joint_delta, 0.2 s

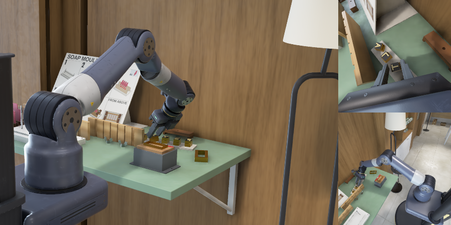R joints 2 71 47 44 59 -98, 716 114 38, 17 59 -79, 96 -28 0, 34. Torso joints 547. Base. Camera -878 -872 580, 84 49 -24, 51 -86 4

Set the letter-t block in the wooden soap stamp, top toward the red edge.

R500501499500500500466
